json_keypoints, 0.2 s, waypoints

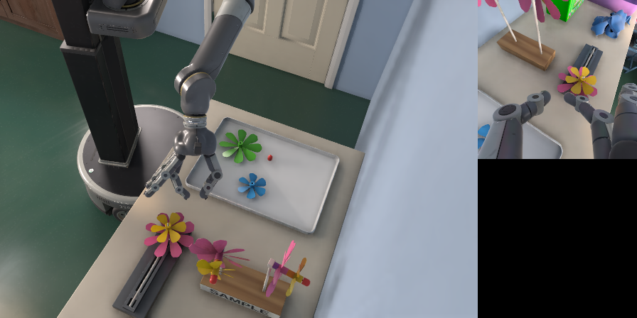R 397 -592 153, 10 -63 -77, -98 -21 5, 24, tips 0 -25 176, 30 118 162, 0 22 178, -30 121 160. Camera 546 -1182 1120, -4 59 -80, 99 13 5
{"arm": {"points": [385.7, -516.2, 245.2, 418.5, -587.4, 151.7, 375.7, -596.5, 153.9], "thumb": [0.0, -24.6, 175.9], "index": [30.3, 118.4, 162.5], "middle": [0.0, 22.5, 178.1], "ring": [-30.3, 121.4, 160.0]}}

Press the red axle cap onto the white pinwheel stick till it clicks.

{"arm": {"points": [412.0, -484.3, 236.1, 453.9, -549.7, 141.8, 411.6, -564.3, 143.8], "thumb": [0.0, -24.5, 175.9], "index": [30.3, 126.4, 155.5], "middle": [0.0, 22.3, 178.2], "ring": [-30.3, 124.5, 156.4]}}
